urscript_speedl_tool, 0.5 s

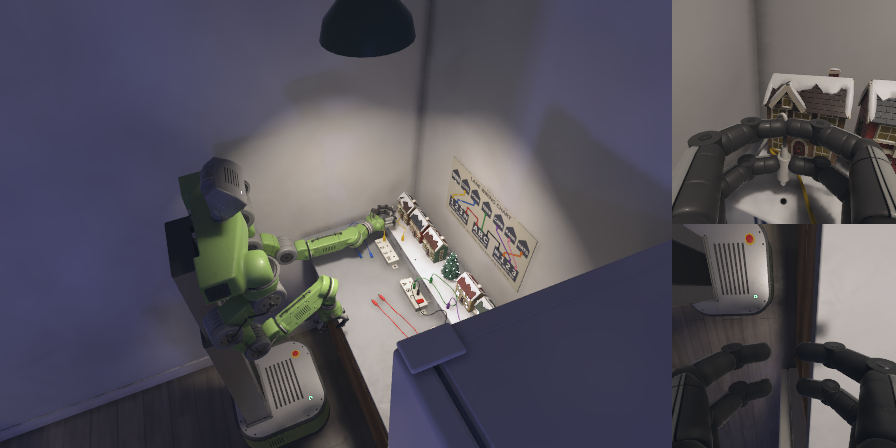R -115 1484 902, 0 100 0, 94 0 35, 20, tips 19 -18 131, 18 18 131, -18 19 131, -18 -19 131. L 172 1408 1456, 76 4 65, 65 0 -76, 0, tips 19 6 132, 18 -5 130, -18 -10 130, -18 11 130. Base. Camera 1532, -5 71 70, 100 7 0

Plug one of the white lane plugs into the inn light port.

speedl(in_tool([0.000, 0.000, 0.000, 0.00, 0.00, 0.00]), a=5) # right
rq_move(214) # right
set_thumb([0.000, 0.000, 0.000]) # right
set_index([0.000, 0.000, 0.000]) # right
set_middle([0.000, 0.000, 0.000]) # right
set_ring([0.000, 0.000, 0.000]) # right
speedl(in_tool([-0.013, 0.001, -0.021, 0.00, 0.01, -0.03]), a=5) # left
rq_move(255) # left
set_thumb([0.000, 0.000, 0.000]) # left
set_index([0.000, 0.000, 0.000]) # left
set_middle([0.000, 0.000, 0.000]) # left
set_ring([0.000, 0.000, 0.000]) # left
set_base([0.000, 0.000, 0.000])
